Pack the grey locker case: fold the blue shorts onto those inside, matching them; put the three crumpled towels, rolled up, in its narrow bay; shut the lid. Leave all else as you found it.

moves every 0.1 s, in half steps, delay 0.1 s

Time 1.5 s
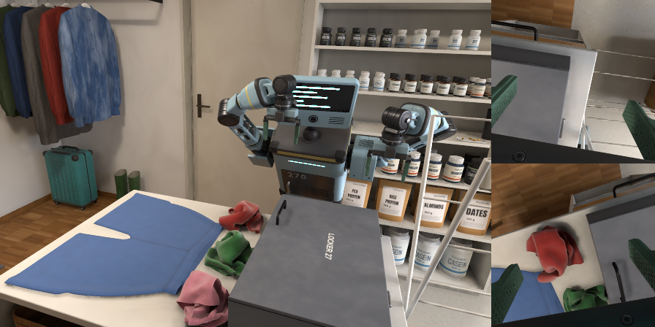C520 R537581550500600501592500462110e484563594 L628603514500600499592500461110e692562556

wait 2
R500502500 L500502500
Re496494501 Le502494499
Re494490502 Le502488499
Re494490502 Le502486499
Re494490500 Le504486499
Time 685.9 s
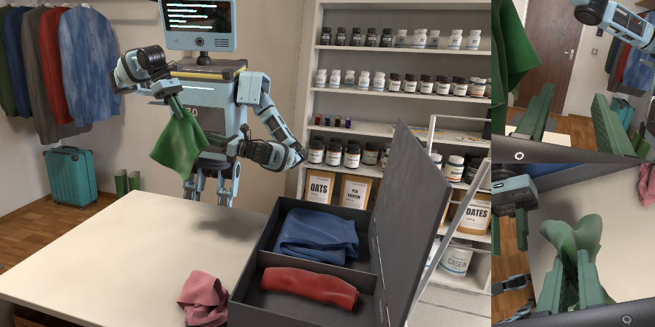C520 R449554518548586483467500406011e376534584 L465579542407486535536499593040e556607585

hold
R489488510501500504500 L501502496501500504505
R476482516502500508500 L501508489502500506510
R468478519502498508500 L498510488502498508500
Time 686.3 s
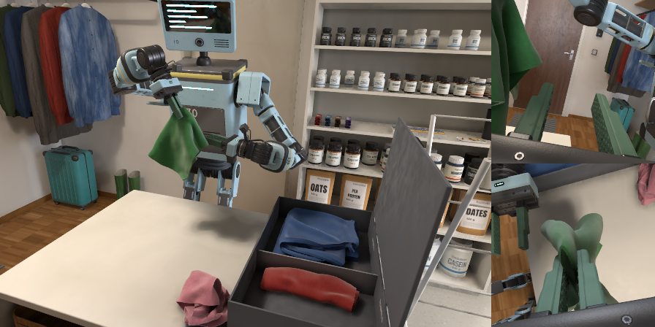C520 R448553519546587483467499406011e375533584 L465579542408485535536500593045e556607585

R466478519503498510500 L496510489503498510505
R467476521503498510500 L497514484503500510500
R465474522503498510500 L496514482501500510507
R461476523504500511500 L494516483503498510500
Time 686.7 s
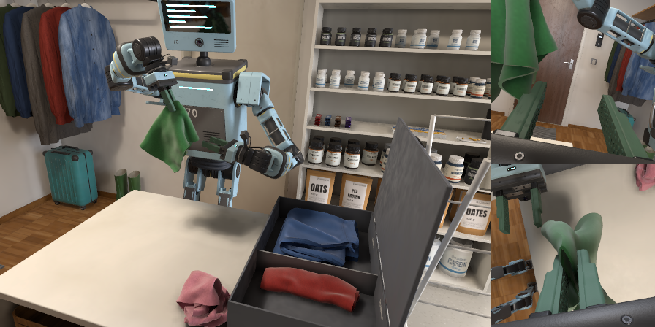C520 R440548523541590485467499405011e371529586 L465581539408479534535500594055e552610585

R458474524504500511500 L494518481504498511506
R458474524504498511500 L493518479504498511500
R458474524506498513500 L493520477504498511509
R456474525506498513500 L491520478504500513500
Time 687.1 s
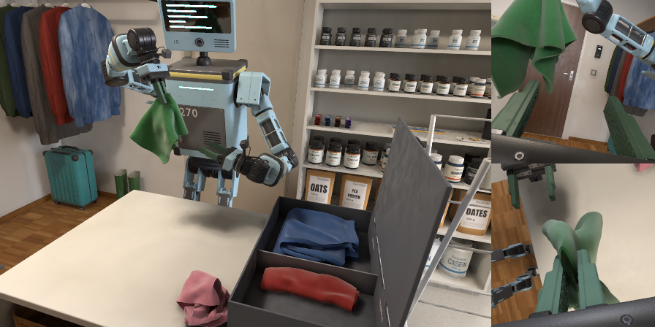C520 R432543528533593488468499405011e367524588 L464585535410470532534500594068e546613585

R458476524505498515500 L489518478505500515508
R457478523505500515500 L484518478506498517500
R459480522505500515500e492470513 L481518481506498517508
R460480519505498515500e492464520 L477518482505498515500
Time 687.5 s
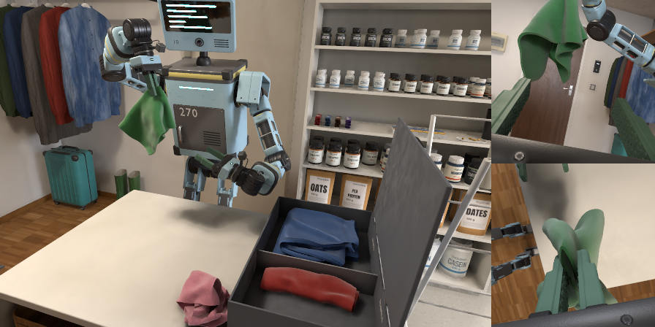C520 R422537533524597492468500405011e364519591 L461590530414459530533500594085e538617584

R462480519505498515500e494460521 L477518482505498515507
R464482518504500513500e494462521 L477518482505498515500
R468486517504500511500e494468519 L478518484506500513500
R480490511502498508500e498478513 L485506492502500508500
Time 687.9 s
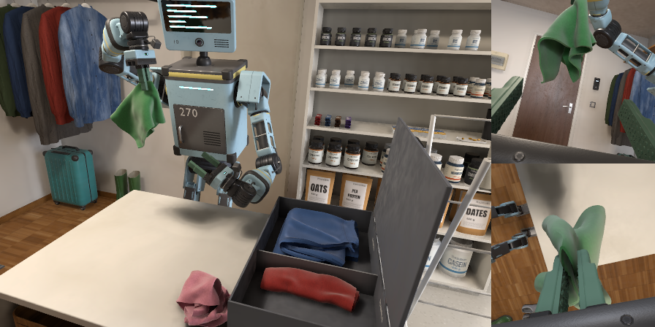C520 R414534537513599495468500405011e362512595 L456594526419447527532500595100e528619582

L495504497
R502500499
R502498499500500500500 L502498499
hold
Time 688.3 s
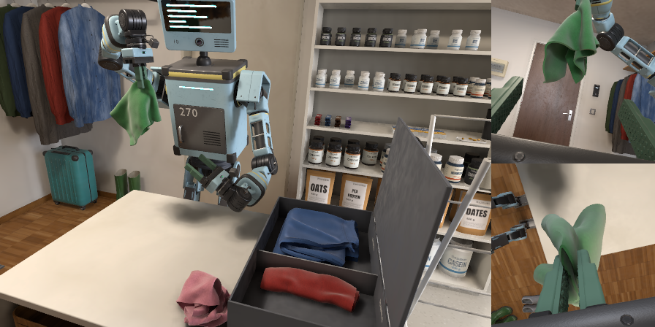C520 R411533539510599497468500405011e362509597 L454595525421444527532500595100e525619581

hold
hold
hold
hold
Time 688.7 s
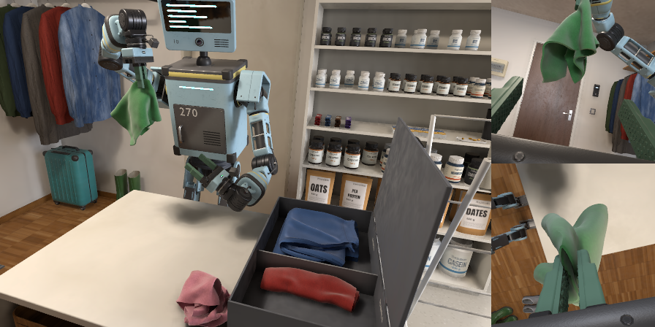C520 R411532539510599497468500405011e362509597 L454595525421444527532500595100e525619581

hold
hold
hold
hold
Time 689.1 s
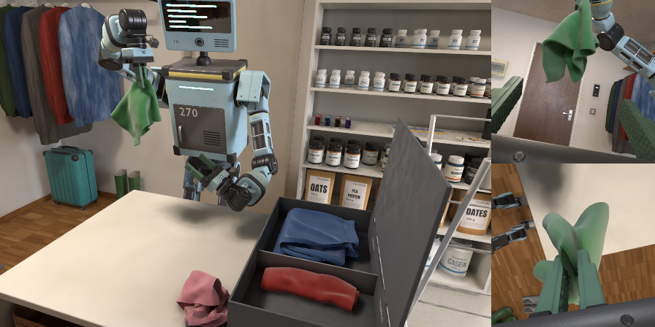C520 R411532539510599497468500405011e362509597 L454595525421444527532500595100e525619581

hold
hold
hold
hold
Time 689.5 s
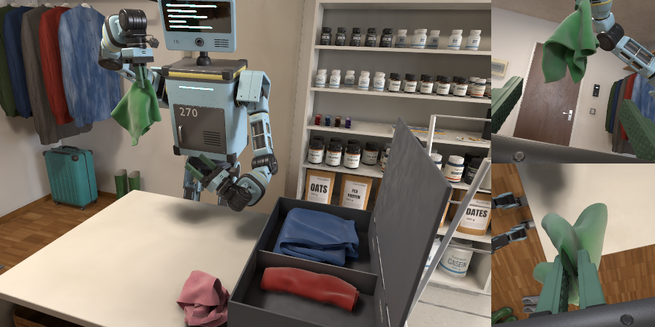C520 R411532539510599497468500405011e362509597 L454595525421444527532500595100e525619581

hold
hold
hold
hold
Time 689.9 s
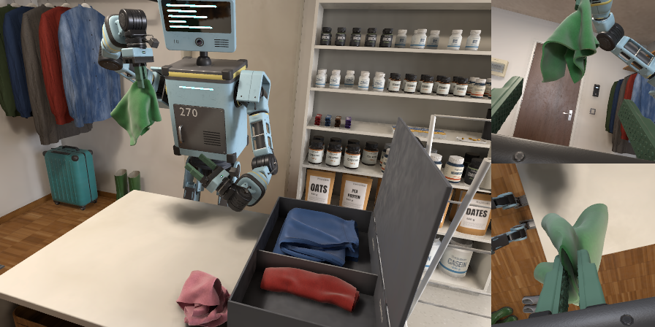C520 R411532539510599497468500405011e362509597 L454595525421444527532500595100e525619581

hold
hold
hold
hold
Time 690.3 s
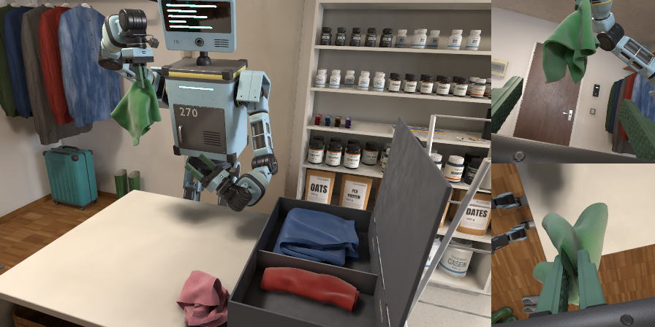C520 R411532539510599497468500405011e362509597 L454595525421444527532500595100e525619581

hold
hold
hold
hold
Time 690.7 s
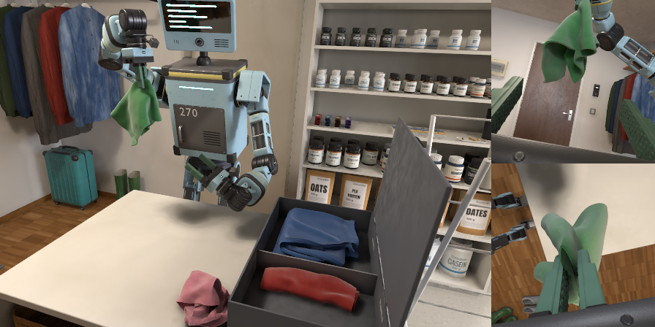C520 R411532539510599497468500405011e362509597 L454595525421444527532500595100e525619581

hold
hold
hold
hold
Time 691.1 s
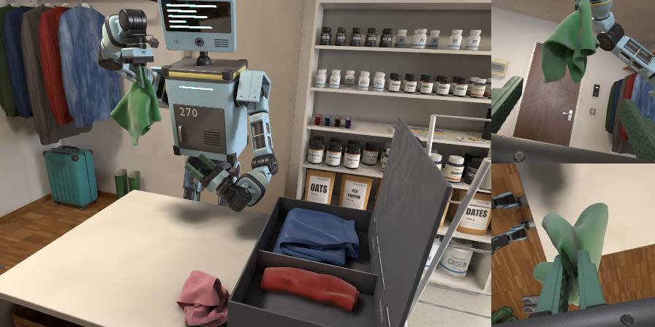C520 R411532539510599497468500405011e362509597 L454595525421444527532500595100e525619581

hold
hold
hold
hold
